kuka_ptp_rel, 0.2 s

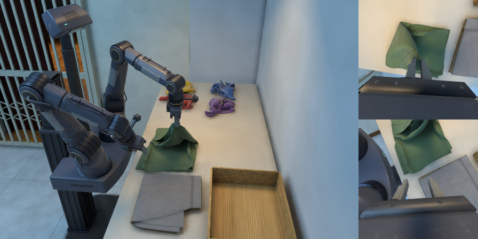R joints 17 -15 9 131 16 56 -89, 294 -177 185, 18 49 -85, 94 -34 0, 50. L joints -58 38 -34 83 -5 77 29, 437 19 207, 0 14 -99, 0 -99 -14, 11. Torso joints 434. Base. Camera 595 -1192 973, -10 85 -52, 99 11 -1

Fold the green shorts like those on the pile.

R: PTP_REL {A1 0.01, A2 -0.05, A3 0.03, A4 0.02, A5 0.01, A6 0.01, A7 0.01}
L: GRIP(5.8)
